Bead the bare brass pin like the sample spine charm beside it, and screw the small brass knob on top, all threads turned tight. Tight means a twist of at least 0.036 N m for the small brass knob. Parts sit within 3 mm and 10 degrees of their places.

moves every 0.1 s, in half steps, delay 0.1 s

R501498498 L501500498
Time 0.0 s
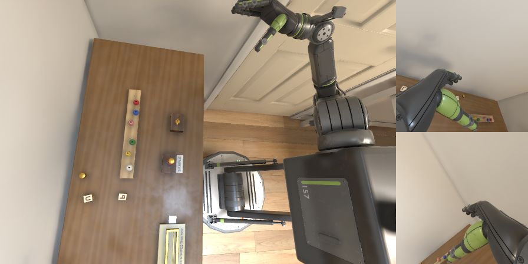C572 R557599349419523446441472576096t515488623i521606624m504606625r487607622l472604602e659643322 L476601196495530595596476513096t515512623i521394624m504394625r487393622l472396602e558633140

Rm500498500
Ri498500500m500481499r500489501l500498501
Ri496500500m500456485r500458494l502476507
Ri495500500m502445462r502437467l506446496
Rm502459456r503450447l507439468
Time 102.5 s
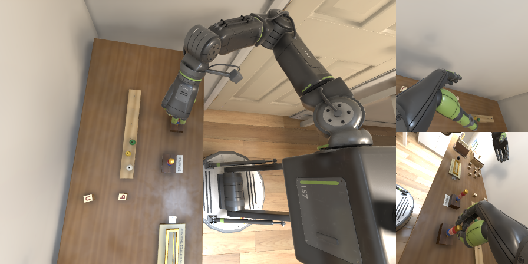C572 R517639297499600501456500410003t511536624i525557625m505549623r490542556l478542551e586607361 L476601196495530595596476513096t515512623i521394624m504394625r487393622l472396602e558633140

R504498495500540500500
R504498495498538499500t510516494i496487494
R504498495498538499500
R504498495500538500500
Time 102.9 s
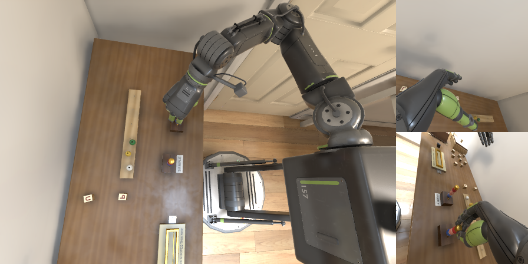C572 R517639297499600500432500426003t512535624i524557625m505549623r490543556l478542551e590603362 L476601196495530595596476513096t515512623i521394624m504394625r487393622l472396602e558633140

R504498495500540500500
R502498494500540500500
R502498494500538500500t511517494m500501500
R502498494499538502500
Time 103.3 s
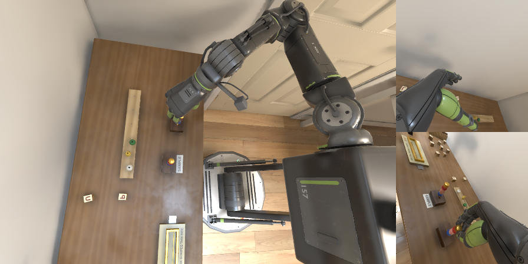C572 R517639297499600501414500448003t512535624i524557625m505549623r490543556l478542551e591603363 L476601196495530595596476513096t515512623i521394624m504394625r487393622l472396602e558633140

R502498492499540502500
R502498492500540500500
R502498492498538499500e480514492
R500498492498538499500e476514490
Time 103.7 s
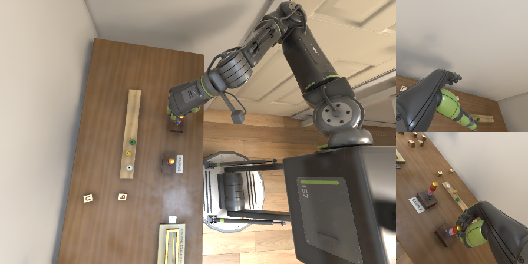C572 R518639297499600500403499475003t512535624i524557625m505549623r490543556l478542551e589604362 L476601196495530595596476513096t515512623i521394624m504394625r487393622l472396602e558633140

R500498492500538500500
R500498492500540500500t512518494i497486495
R500498492500540500500
R500498492500538500500
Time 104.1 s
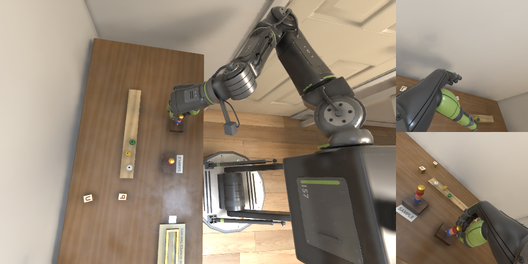C572 R518639297499600500400499500004t512534624i523557625m505550624r490543556l478542551e582609359 L476601196495530595596476513096t515512623i521394624m504394625r487393622l472396602e558633140

R500500492500538500500
R500498492499538502500
R500498492500538500500
R500498492500530500500
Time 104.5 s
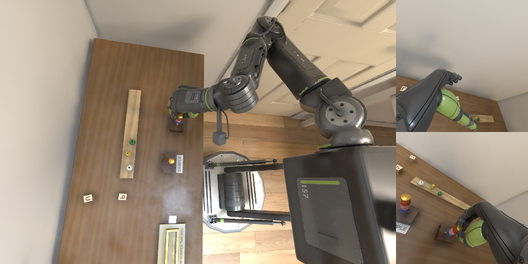C572 R517639297499600500404499528005t513534624i523557626m505551624r490543556l478542551e575614354 L476601196495530595596476513096t515512623i521394624m504394625r487393622l472396602e558633140

R500498492500516500500
hold
hold
R503498499
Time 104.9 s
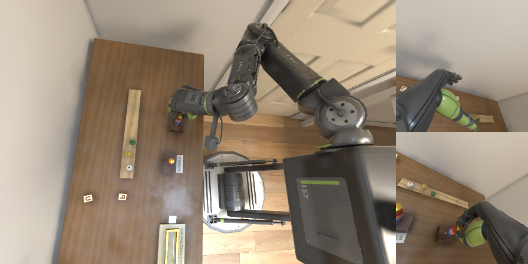C572 R517639297499600501407499538005t513535624i523557626m505552624r490543556l478542551e572616352 L476601196495530595596476513096t515512623i521394624m504394625r487393622l472396602e558633140

hold
hold
R501498496
R503498499
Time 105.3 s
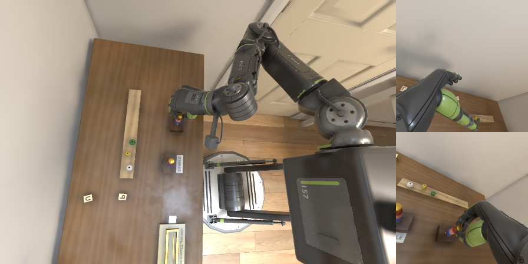C572 R517639297499600501407499538005t513535624i523557626m505552624r490543556l478542551e573615353 L476601196495530595596476513096t515512623i521394624m504394625r487393622l472396602e558633140

hold
hold
hold
hold
hold
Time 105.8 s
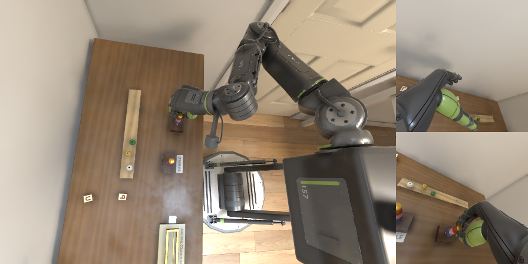C572 R518639298499600501407499537005t513535624i523557626m505552624r490543556l478542551e573615353 L476601196495530595596476513096t515512623i521394624m504394625r487393622l472396602e558633140

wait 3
Rt506510497i499492497
Rt501501500i500499500m500499500
Rt500498500i500502500m500502500
Rt500496500i500504500m500504500
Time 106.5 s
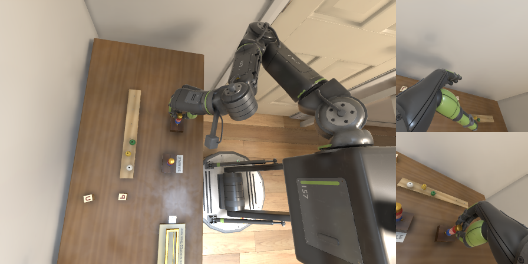C572 R518639298499600501407499538007t513533624i524559626m505552624r490543556l478542551e573615353 L476601196495530595596476513096t515512623i521394624m504394625r487393622l472396602e558633140

R503498499t501491500i499509499m500513500r500499502l500499501
Rt502488500i499512499m500519500r500497503l500498504
Rt502493500i500508499r500498506l501497504
Rt501498500i500503500m501507501r500499504l501499505
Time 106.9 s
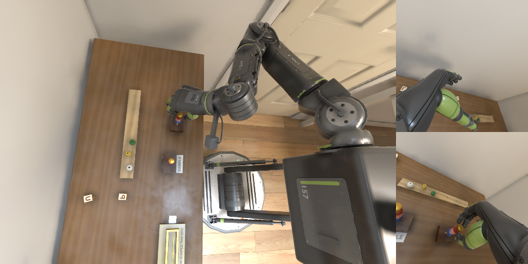C572 R518639297499600500407499538032t514523624i523570625m505570624r490540560l478540554e573615353 L476601196495530595596476513096t515512623i521394624m504394625r487393622l472396602e558633140

Rm501500501r500500503
Rr500500502l501500503
Rr500500502l500500502
Rr500500502l500500502
Rr500500502
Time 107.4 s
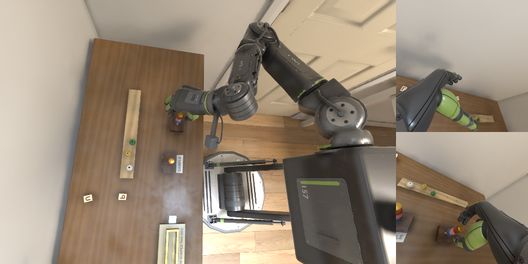C572 R518639297499600501407499538031t515524624i523570625m506570625r490540565l478539559e573615353 L476601196495530595596476513096t515512623i521394624m504394625r487393622l472396602e558633140

Rr500500502
hold
R501498498500494500500
R500500494500480500500
R500500492500468500500
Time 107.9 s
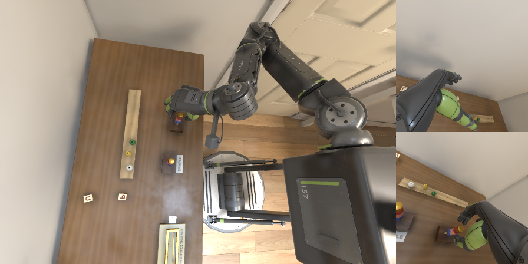C572 R517639297500600501405499532031t515524624i523570625m506570625r490540566l478539559e575615354 L476601196495530595596476513096t515512623i521394624m504394625r487393622l472396602e558633140

R502498494500466500500
R503498499499466502500
R503498499500466500500
R503496499500464500500
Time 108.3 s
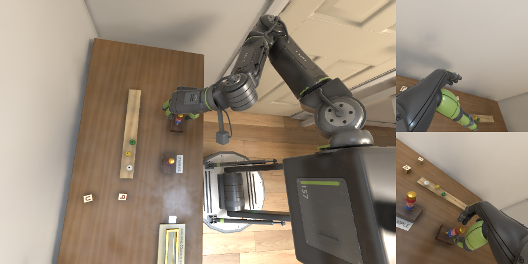C572 R517639296499600501400499506031t515524624i523570625m506570625r490540566l478539559e581611358 L476601196495530595596476513096t515512623i521394624m504394625r487393622l472396602e558633140

R503498499500464500500
R502498501500466500500
R502498501499466502500
R503498499499466502500
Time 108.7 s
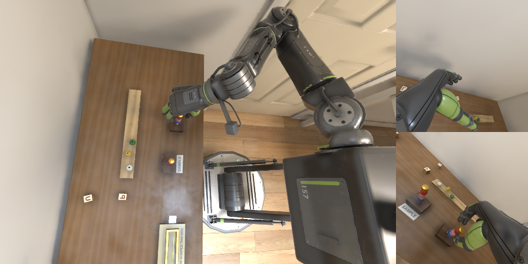C572 R517639297499600501403499477031t515524624i523570625m506570625r490540566l478539559e587606361 L476601196495530595596476513096t515512623i521394624m504394625r487393622l472396602e558633140

R503498499500466500500
R503498499500466500500
R502498501500466500500
R502496501500464500500
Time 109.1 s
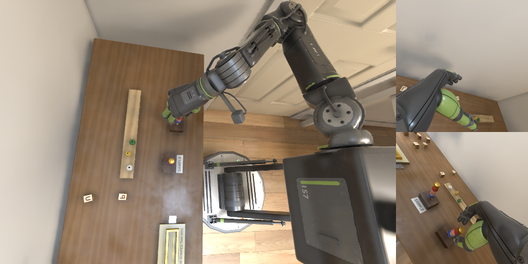C572 R517639297499600501412499453031t515524624i523570625m506570625r490540566l478539559e591603362 L476601196495530595596476513096t515512623i521394624m504394625r487393622l472396602e558633140

R503496499500464500500
R503498499500472500500
R503498499500486500500
hold
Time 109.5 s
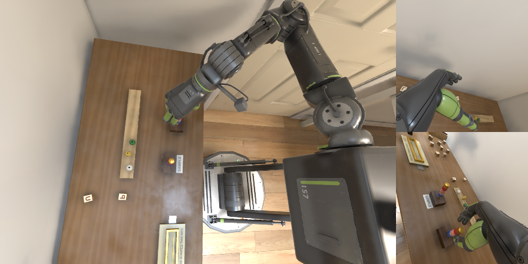C572 R517639297499600500421499439031t515524624i523570625m506570625r490540566l478539559e591602363 L476601196495530595596476513096t515512623i521394624m504394625r487393622l472396602e558633140

hold
Rt500504500i500496500m500495500
hold
Rt500504500i500495500m500495500
Rt500504500i500495500m500495500
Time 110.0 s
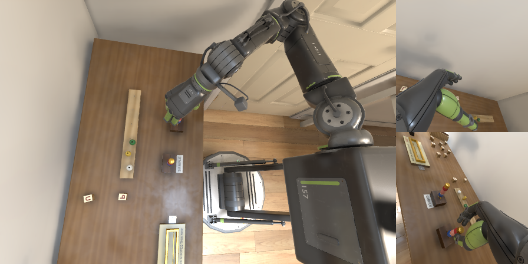C572 R518639297499600500421499439023t515527624i523566625m506565625r490540566l478539559e591602363 L476601196495530595596476513096t515512623i521394624m504394625r487393622l472396602e558633140

Ri500495500m500495500
Rt500504500i500495500m500495500
Rt500504500i500495500m500495500
Rt500504500i500495500m500495500
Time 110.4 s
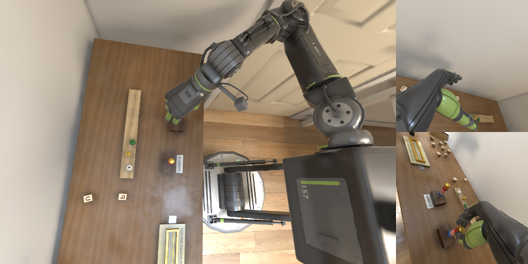C572 R518639297499600500421499439012t515531624i523559625m506559626r490540566l478539559e591602363 L476601196495530595596476513096t515512623i521394624m504394625r487393622l472396602e558633140

Rt500499500i500495500m500499500
Ri500495500m500500499
Ri500495500
Rt500505499i500499499m500497499
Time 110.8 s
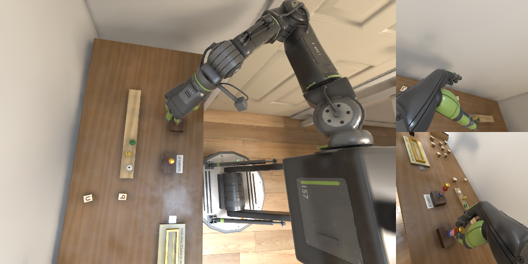C572 R518639297499600501421500439011t515530624i523553626m507559625r490540566l478539559e591602363 L476601196495530595596476513096t515512623i521394624m504394625r487393622l472396602e558633140

Rt501512497i499497498m499494498r500500498l501500499
Rt502518495i499495497m499491497r500500497l501500497
Rt501518494i499494497m499490495
Rt501515495m500489495r500500497l501500497
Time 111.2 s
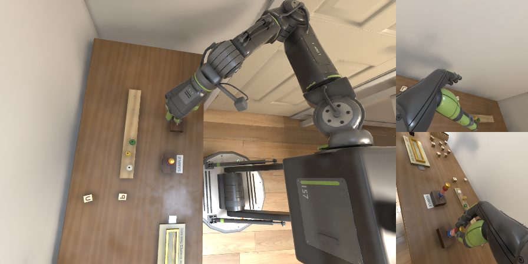C572 R518639297499600500421499439004t516535624i523550623m506559626r490540563l479539556e591602363 L476601196495530595596476513096t515512623i521394624m504394625r487393622l472396602e558633140

Rt499509497i499498499m500490496r500500497
Rl501501498
Ri500500501r500500497l500500498
R501498498500502500500l500500498
R500498500500514500500
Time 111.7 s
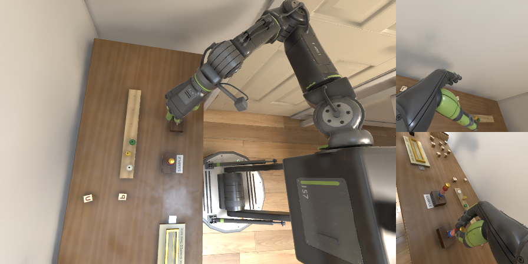C572 R517639297499600500421499439005t516534624i523550624m507558626r490540559l479540554e591602363 L476601196495530595596476513096t515512623i521394624m504394625r487393622l472396602e558633140

R499498502500528500500r500501498l500501498
R499498502500534500500
R502498501500536500500
R502498501500538500500t499510497r500501499l500501499
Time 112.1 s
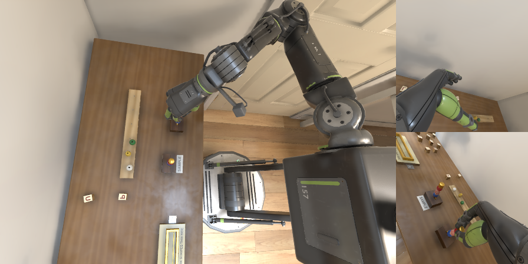C572 R517639297499600500409499459005t515534624i523550624m507558626r490541557l478541552e590603362 L476601196495530595596476513096t515512623i521394624m504394625r487393622l472396602e558633140

R502498501500538500500
R503498499500536500500
R503498499500536500500t502511497m499490495r499501499
R503498499500536500500
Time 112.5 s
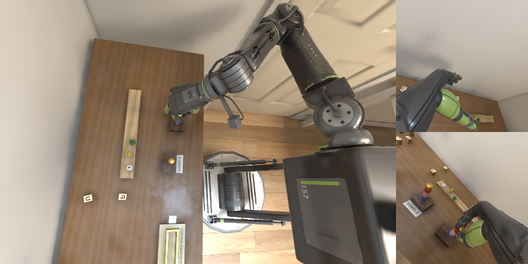C572 R517639297499600500401499486006t513534624i523550624m507559626r490542556l478541551e587606361 L476601196495530595596476513096t515512623i521394624m504394625r487393622l472396602e558633140

R503498499502536501500m499488494r500501499
R503498499502538501500t504513496
R503498499500538500500
R503498499500536500500
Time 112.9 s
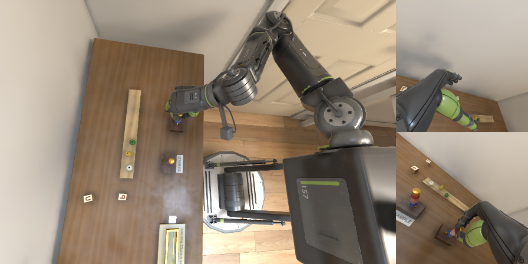C572 R517639297499600500401499513005t515534624i523550624m507559626r490543556l478542551e580612357 L476601196495530595596476513096t515512623i521394624m504394625r487393622l472396602e558633140

R503498499500536500500t501512496m499488494
R503498499500536500500i500500499e462516475
R503498499500536500500t502514495i499499499m499487493e463506478
R503498499500524500500t503515495m498486493
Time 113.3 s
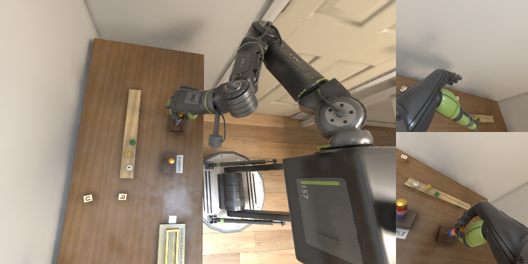C572 R517639297499600500408499539005t514534624i523550623m507559626r490543556l478542551e572615353 L476601196495530595596476513096t515512623i521394624m504394625r487393622l472396602e558633140

Ri499496498
Rt500509498i500499500m499489495
Rt498508498i500499500m500488495
R502498501500500500500t497509497i500498499m500488494
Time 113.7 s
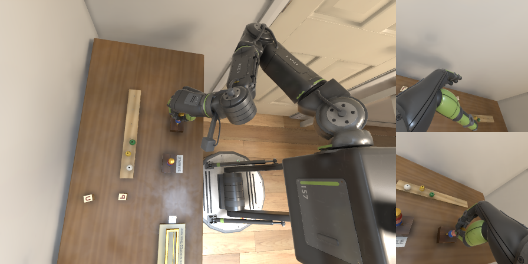C572 R517639297499600500410499543001t518538623i523549624m506557625r490543556l478542551e571615352 L476601195495530595596476513096t515512623i521394624m504394625r487393622l472396602e558633140

hold
R504498499t497510496i499497499m499488494
hold
Rt497509497m499489495
Rt499504499i500499500m499495498
Rt500499500i501501500m500501500
Rt500498500i501503500m500502500
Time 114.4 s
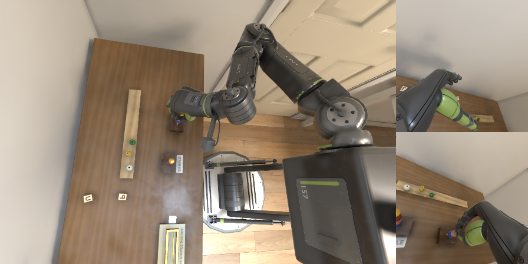C572 R517639297498600500410499543002t518537624i523549624m507558626r490543556l478542551e571615352 L476601196495530595596476513096t515512623i521394624m504394625r487393622l472396602e558633140

Rt500496500i500504500m500503500
Rm500502499
Ri500502500
Rt500501500
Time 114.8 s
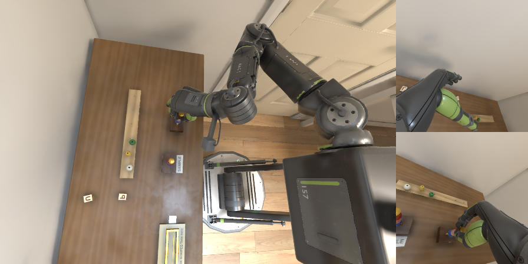C572 R517639297499600500410499543009t518533624i523553624m507561625r490543556l478542551e571615352 L476601196495530595596476513096t515512623i521394624m504394625r487393622l472396602e558633140

Ri501502500m500501500r500500501
hold
hold
hold
Rt499492500i500511501m500508500r500499502l500499502
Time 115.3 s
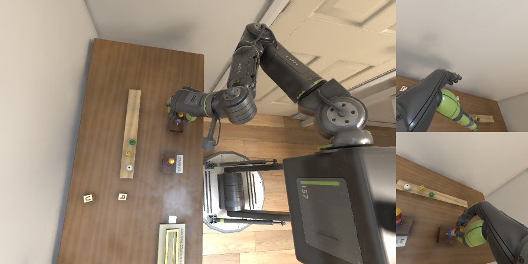C572 R517639297499600500410499543009t518535624i524555624m507562625r490542557l478542551e571615352 L476601196495530595596476513096t515512623i521394624m504394625r487393622l472396602e558633140

Rt498491500i500513501r500500504l501498505
Rt498491500i500511501r500499504l500499504
Rt498495501i500506501
Rr500498504l500500502
